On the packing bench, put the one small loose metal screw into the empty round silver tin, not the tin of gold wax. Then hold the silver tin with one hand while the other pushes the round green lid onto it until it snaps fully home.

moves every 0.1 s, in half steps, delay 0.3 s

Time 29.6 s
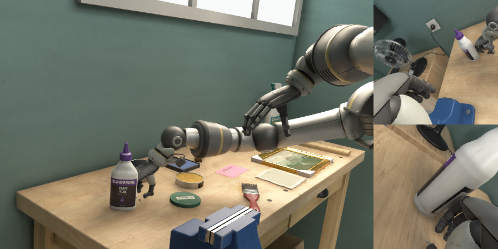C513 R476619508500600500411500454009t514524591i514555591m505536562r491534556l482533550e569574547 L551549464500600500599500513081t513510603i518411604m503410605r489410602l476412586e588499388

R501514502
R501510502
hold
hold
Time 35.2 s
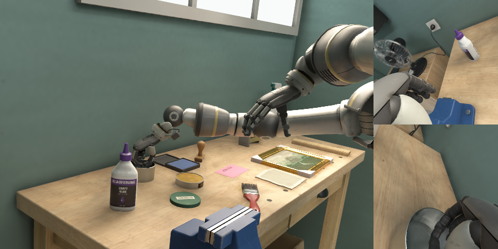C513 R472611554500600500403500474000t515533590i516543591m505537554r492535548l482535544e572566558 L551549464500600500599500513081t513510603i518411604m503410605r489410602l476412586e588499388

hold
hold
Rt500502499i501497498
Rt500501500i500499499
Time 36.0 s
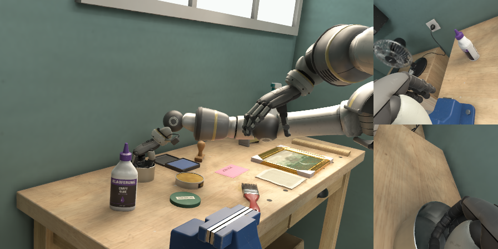C513 R472615554499600500403500474000t515533590i516543591m505537554r492535548l482535544e572567557 L551549464500600500599500513081t513510603i518411604m503410605r489410602l476412586e588499388

Rt500497500m500501503r500500503l500499503
Rt500499500m500500504r500499503l500500503
Rm500500503r500500503l501499503
hold
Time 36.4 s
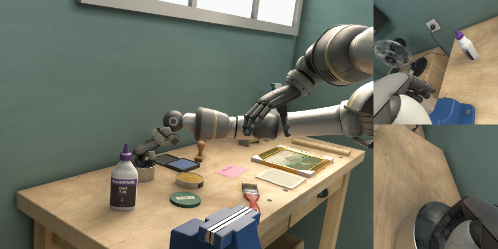C513 R472615554499600500403499474000t515531590i516545591m505537555r492535549l482535544e572567557 L551549464500600500599500513081t513510603i518411604m503410605r489410602l476412586e588499388

Rm500500502r500500502l501499502
Rl500500501
Rm500500502l500500501
R500496500r500499501
R500484500
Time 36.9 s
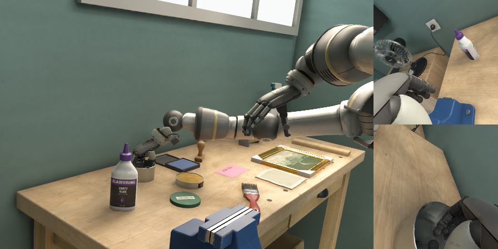C513 R472615554499600500403500474001t515530590i515549592m505537560r492535554l482533549e572567557 L551549464500600500599500513081t513510603i518411604m503410605r489410602l476412586e588499388

R502466499m500500501
R507444492r500500501l500500501
R516430485499502498500e515478534
R537446463499504498500m500500501
R556472442500506500500
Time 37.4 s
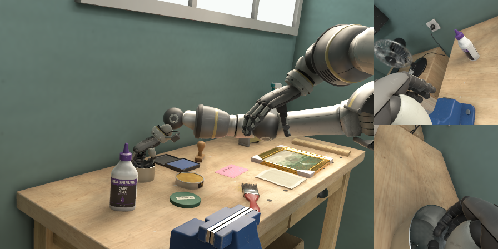C513 R472611554499600500403500474001t515530590i515549592m505537561r492534555l482533549e572566558 L551549464500600500599500513081t513510603i518411604m503410605r489410602l476412586e588499388

R568492431500506500500
R568496428500506500500
R569500427499506498500
R569500427499506498500
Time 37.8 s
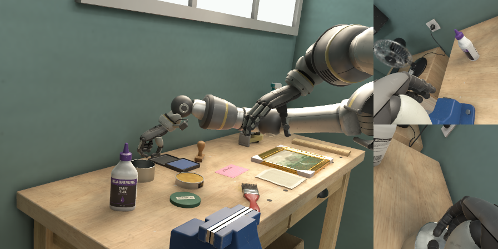C513 R479600546500600500403500477001t515530590i515549591m505537562r492534555l482533550e578565568 L551549464500600500599500513081t513510603i518411604m503410605r489410602l476412586e588500388

R568500428499506498500
R566502429499508498500
R562512433500506500500e507508502
R553520442500504500500
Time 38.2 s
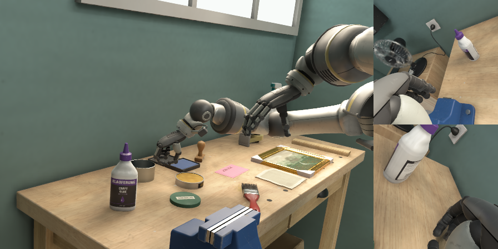C513 R495600531500600500402500482001t515530590i515549591m505537562r492534555l482533550e585568574 L551549464500600500599500513081t513510603i518411604m503410605r489410602l476412586e588500388

R534530465499504498500
R514534486
R502522496
hold
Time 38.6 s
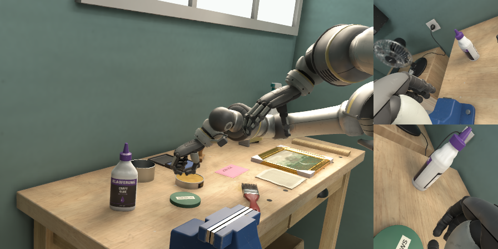C513 R508602516500600500401500486001t515530590i515549591m505537562r492534555l482533550e587570575 L551549464500600500599500513081t513510603i518411604m503410605r489410602l476412586e588499388

hold
hold
Ri500501500
Rt500495505i499508504m500501504r500500501
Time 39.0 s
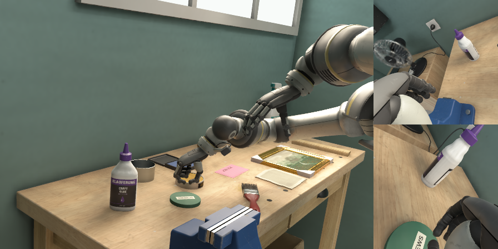C513 R510607514500600500401500487001t515530590i515549591m505537562r492534555l482533550e588572574 L551549464500600500599500513081t513510603i518411604m503410605r489410602l476412586e588500388

Rt500477513i497525509m499509520r499501513l501498505
Rt499454508i499545504m497539534r497519535l499505524
Rt498449495i502546496m498565525r495554538l495534537
Rt497462487i502533490m499564507r497574516l490565520
Rt499481487i504517491m500539493r500558497l493563497
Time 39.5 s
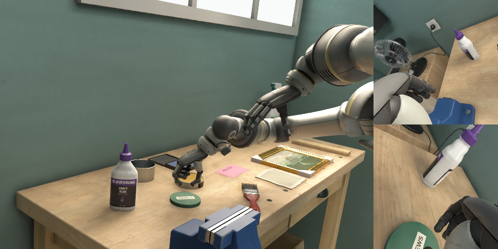C513 R510606514500600500401500487025t515516600i513566599m504541576r491534564l483532554e588572574 L551549464500600500599500513081t513510603i518411604m503410605r489410602l476412586e588499388

Rt500493494r502528490l495540482
Ri502503498r502508495l501513489
Rt500499499l501505494
Rt500500499l501503497 Lr500501500
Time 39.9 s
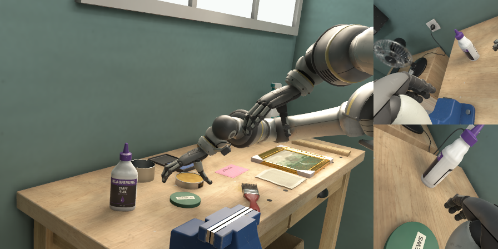C513 R510606514500600500401500487081t512470590i516608590m503609592r488607591l474596579e588572574 L551549464500600500599500513081t513510603i518411604m503410605r489410602l476412586e588500388

Rl500502498 Li501500500m501500500r500517501l501507503
Rl500501499 Li502500500r501544490l503531505
Lm502500500r502553464l505551488
Lr502536457l505545464
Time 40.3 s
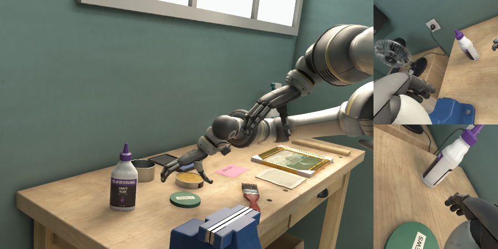C513 R510606514500600500401500487081t513469589i518610589m503611591r490611588l474605570e588572574 L551549464500600500599500513081t513510603i518411604m503410605r489411602l476412586e588500388

Lr501512469l501523463
Ll502503476
Lr500500495
R500502500t500501502i500498502m500498502r500499502l501498502 Lr500499496
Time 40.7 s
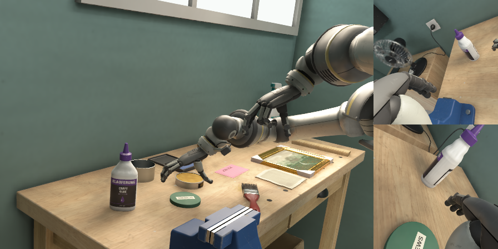C513 R510606514500600500401500487081t513469589i518610589m503611591r490611588l474606569e588572574 L551549464500600500599500513081t513510603i520411604m505411605r491467565l481468565e588499388

R501514502t500504505i500495505m500495505r500495504l502496505 Lr500500498
R501530502t500504504i500495504m500495504r500495504 Lr500500498
R501542502t500504503i500494504m500495504r500495504l501497503 Lr500500499
R500546500i500495503m500495503r500495504l501496504
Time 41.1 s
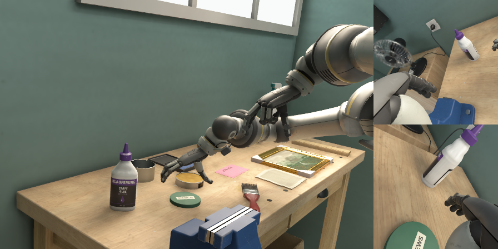C513 R510607515500600500401500487081t513469590i518609590m503610592r490610589l474604571e588572574 L551549464500600500599500513081t513511603i520411604m505411605r491466557l482467551e588499388

R500536500
R500524500t500502502
R500510500t500503502
Rt500501500
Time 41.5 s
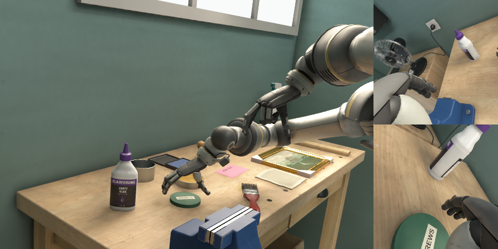C513 R510616515500600500401500487081t513474594i517602596m503603597r490603594l476600576e589575574 L551549464500600500599500513081t513511603i520411604m505411605r492466556l482467550e588500388

R500500500t500504502i500497502m500498501
Rt500501500i500502499m500501500
Rt500503502i500501500m501500500r500497502l500497503
Rt500499499i500499501m500498502l500498502
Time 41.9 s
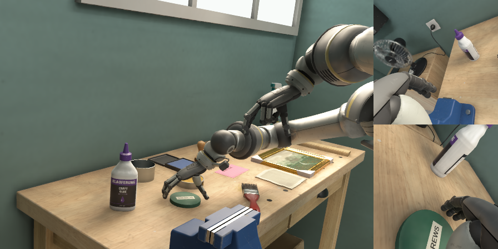C513 R510618515500600500401500487081t513476595i517601596m503602598r490602595l476598577e590577574 L551549464500600500599500513081t513511603i520411604m505411605r492466556l482467550e588499388

Rt500500501i500495503m500495503r500495503l500496504
Rt500501501i500495503m500495503r500495503l500495504
Rt500503502i500496503m500495503r500495503
Rt500504503i500497503m500496503r500496503l500496503
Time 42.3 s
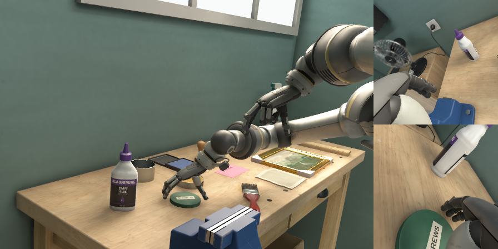C513 R510618515500600500401500487081t513478596i517601597m503600599r490599597l476596579e590577574 L551549464500600500599500513081t513511603i520411604m505411605r492466556l482467550e588499388

Rt500504502i500496503m500496503r500496503l500495503
Rt500504502i500493504m500495503r500495502l500494504
Rt500504502i500491504m500494502r499494501
Rt500504502m500494501r499494500
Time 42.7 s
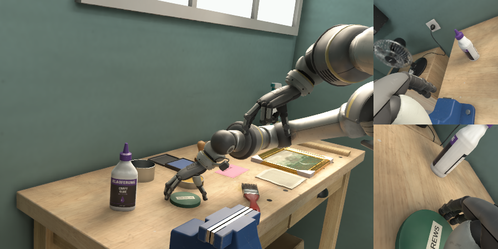C513 R510618515500600500401500487081t513481599i517596601m503594603r490594600l476591584e590577574 L551549464500600500599500513081t513511603i520411604m505411605r492466556l482467550e588499388

Rt500504502i500499500m500494500r500495500l501498501
Rt500501500m500496500r500495500l501497502
Rm500499501r500494500
Rt500507502i500497501m500497501r500499500
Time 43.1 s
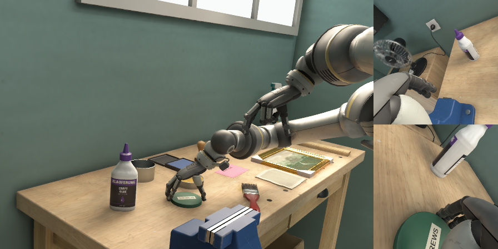C513 R510617515500600500401500487081t513484601i517589604m503589605r489586602l476586587e590577574 L551549464500600500599500513081t513511603i520411604m505411605r492466556l482467550e588499388

Rt500514504i500495502m500496501
Rt500518505i500492503m500494501r500499501
R500498500t500516504r500496501
R500484500
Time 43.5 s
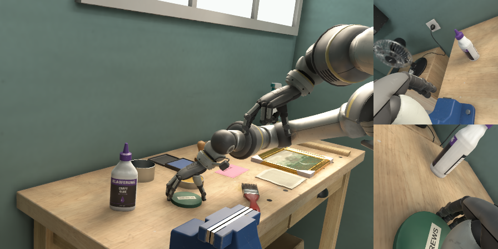C513 R510617515500600500401500487081t513486601i517589604m503588605r489583602l477582589e590576574 L551549464500600500599500513081t513511603i520411604m505411605r492466556l482467550e588500388

R500466500
R500454500
R500454500
R500472500
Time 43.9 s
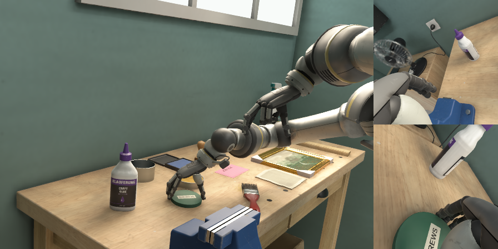C513 R510615515500600500401500487081t513487602i518588605m503587605r489583602l477582589e589576574 L551549464500600500599500513081t513511603i520411604m505411605r492466556l482467550e588500388

hold
Rt498514503r501497500
hold
R500496500
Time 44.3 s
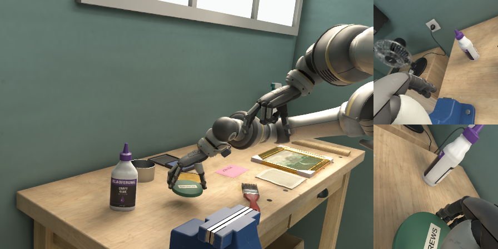C513 R510608515500600500401500487081t514487602i518588604m503587605r489583602l477582589e588573574 L551549464500600500599500513081t513511603i520411604m505411605r492466556l482467550e588499388

R497482502
R489466509
R468462531500502497500
R446466554499504496500
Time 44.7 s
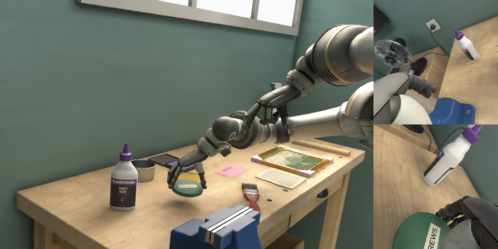C513 R510607515500600500401500487081t513487602i518588604m503587605r489583602l477582589e588573574 L551549464500600500599500513081t513511603i520411604m505411605r492466556l482467550e588500388

R430480566498506494500e478476492
R424492571499506493500
R422498575499506493500
R422500575498506494500
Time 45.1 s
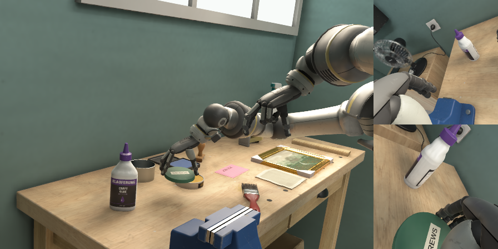C513 R501599523502600499401502489081t513487602i518588604m503587605r489583602l477582589e586570574 L551549464500600500599500513081t513511603i520411604m505411605r492466556l482467550e588499388

R421500578498506494500
R422500575499506493500
R433504564501506494500
R447508552500504497500
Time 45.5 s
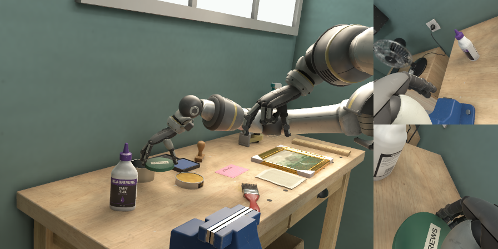C513 R485599539508600497401508493081t513487602i518588604m503587605r489583602l477582589e579566569 L551549464500600500599500513081t513511603i520411604m505411605r492466556l482467550e588500388

R463512537500504497500t499513502i499492502m501493500r500496501
R479516522
R490514510
hold
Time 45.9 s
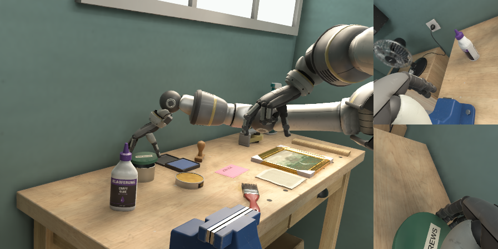C513 R471600552512599496401512497081t513487602i518588604m503587605r489583602l477582589e568559556 L551549464500600500599500513081t513511603i520411604m505411605r492466556l482467550e588500388

Rt497510502i499489503m501491501
hold
hold
R501504502502500499500
R504510502504500499500i500492502m501493500r501497500
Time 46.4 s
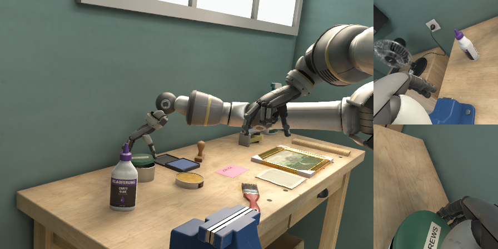C513 R469602554513599496401513498081t514489603i517590604m503589605r489584602l477582589e564556549 L551549464500600500599500513081t513511603i520411604m505411605r492466556l482467550e588500388

R506512501504498499500
R503508500
R503504500502500499500
R504502499
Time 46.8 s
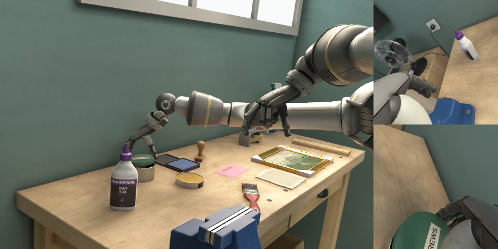C513 R470603554513599498401513498081t513487602i517588605m504587605r489583602l477582589e565557550 L551549464500600500599500513081t513511603i520411604m505411605r492466556l482467550e588500388

R506502501500500500500
R506502501500500503500
R504504502501500507500
R504504502499500511500
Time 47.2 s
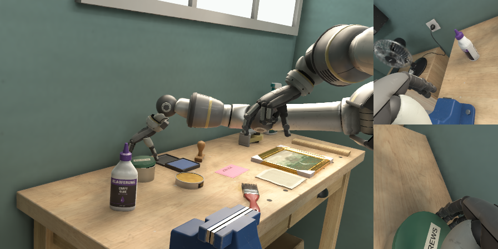C513 R471604554514599499401514497081t513487602i518588604m504587605r490583602l477582589e565558551 L551549464500600500599500513081t513511603i520411604m505411605r492466556l482467550e588500388

R504504502498500514500
R503504500498500514500
R502504499499500508500
R500504500
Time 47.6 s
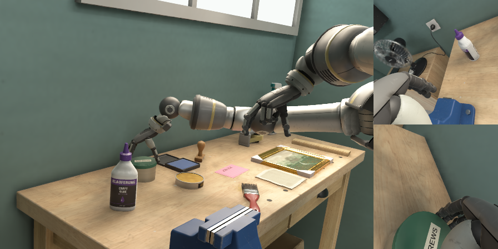C513 R472605555509600499400509497081t513487602i518588604m504587605r490583602l477582589e569562556 L551549464500600500599500513081t513511603i520411604m505411605r492466556l482467550e588500388

R499504498
hold
Rt499511502m500493501r500496501
hold
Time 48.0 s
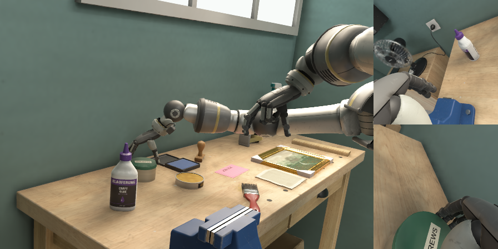C513 R472606555502600499400502497081t513487602i518588604m504587605r490583602l477582589e572565560 L551549464500600500599500513081t513511603i520411604m505411605r492466556l482467550e588500388

hold
R500500500t499508502i499494502m500494501r500497500
Rt499502501i500498501m500498501r500499500l500501500
Rt499499500i500499500m501500500r501500500
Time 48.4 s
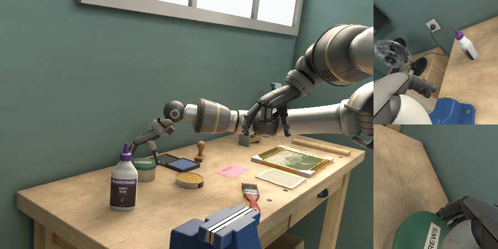C513 R472606554502600499400502497081t513488602i518588604m504588605r489583602l477582589e572565560 L551549464500600500599500513081t513511603i520411604m505411605r492466556l482467550e588500388

Ri500500499m500501499r500501500
Rt500501500i500503498m500502499r500502500
Ri500505498m500502500r500502500l500501499
Rt501499500i500506497m500504500r500504500l500503499
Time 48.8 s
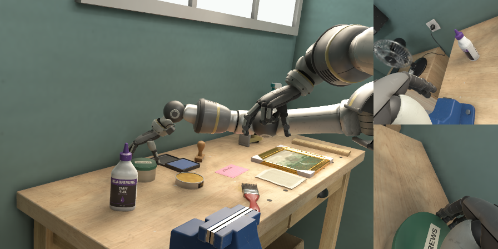C513 R472606554503600499400502497081t513485602i518588604m504588606r489583602l477582589e572565560 L551549464500600500599500513081t513511603i520411604m505411605r492466556l482467550e588500388

Rt500496498i500508495m500506498r500509498l500507496
Rt500493496i500513491m500508495r500512495l500510493
Rt499493495i500511492m500510493r500512494l500512491
Rt503494495i500512491m500508494r500509495
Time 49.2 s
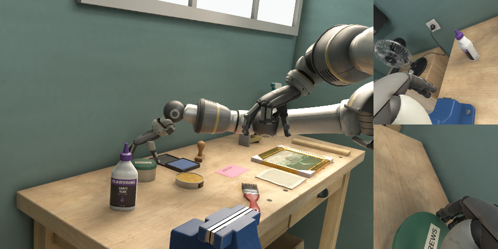C513 R472606554503600499400502497081t513484601i518590604m504590605r490586602l477583588e572565560 L551549464500600500599500513081t513511603i520411604m505411605r492466556l482467550e588500388

Rt500497498i500506496r500507496l499507494
Rt500499499i500502499
Rt498500500i500498501
Ri500497502
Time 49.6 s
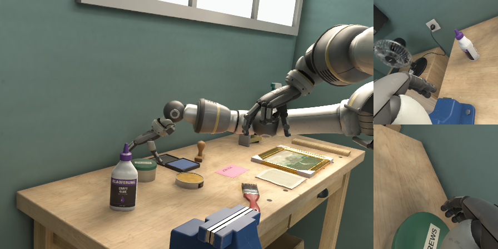C513 R472606554503600499400502497081t513476596i518603595m504601598r489600597l477596579e572565560 L551549464500600500599500513081t513511603i520411604m505411605r492466556l482467550e588500388

R502500503495502504500
R505500506488504504500
R507502512479506506500
R507506512473508511500
